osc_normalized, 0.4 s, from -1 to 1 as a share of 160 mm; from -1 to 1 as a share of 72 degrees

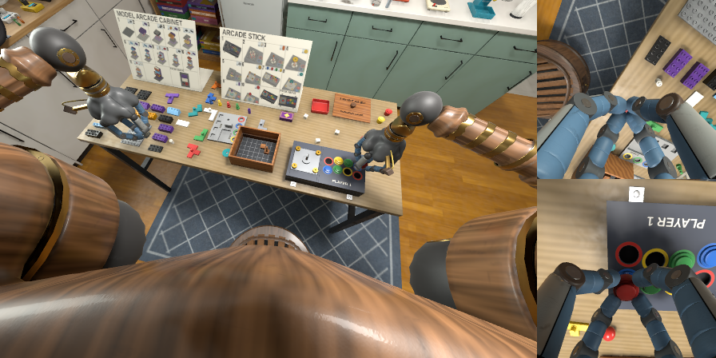R 469 -327 903, 1 0 -100, 77 64 1, 28, tips 0 -25 178, 24 0 178, 0 23 178, -24 0 178. L 454 519 989, 0 0 -100, 35 94 0, 5, tips 0 12 178, 13 0 177, 0 -12 178, -11 0 178. Base. Camera 84 16 1521, 41 4 -91, 11 -99 1

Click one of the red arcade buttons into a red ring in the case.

[-0.167, 0.034, -0.062, 0.000, 0.000, 0.000, 0.86, 0.000, 0.000, 0.000, 0.000, 0.000, 0.000, 0.000, 0.000, 0.000, 0.000, 0.000, 0.000, 0.000, 0.000, 0.000, 0.000, 0.000, 0.000, 1.00, 0.000, 0.000, 0.000, 0.000, 0.000, 0.000, 0.000, 0.000, 0.000, 0.000, 0.000, 0.000, 0.000, 0.000, 0.000]
